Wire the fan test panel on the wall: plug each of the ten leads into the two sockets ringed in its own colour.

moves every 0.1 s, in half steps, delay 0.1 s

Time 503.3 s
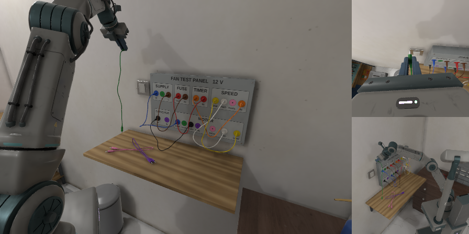C520 R436490477518570569597500475009e434486357

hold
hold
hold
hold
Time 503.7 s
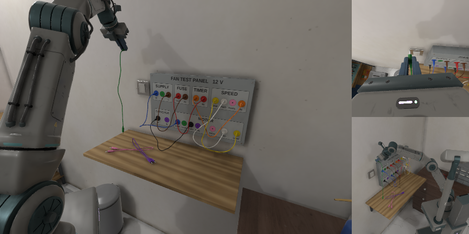C520 R436490477518570569597500475009e434486357

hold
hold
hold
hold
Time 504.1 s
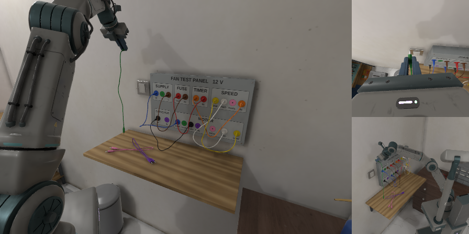C520 R436490477518570569597500475009e434486357

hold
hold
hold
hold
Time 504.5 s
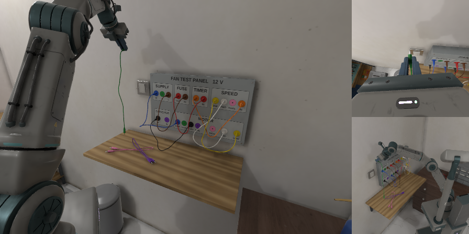C520 R436490477518570569597500475009e434486357

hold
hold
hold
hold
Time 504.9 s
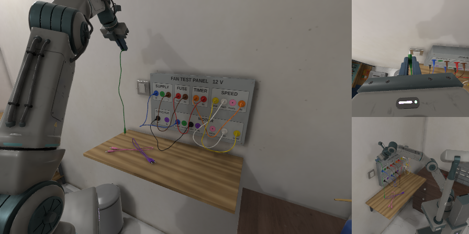C520 R436490477518570569597500475009e434486357

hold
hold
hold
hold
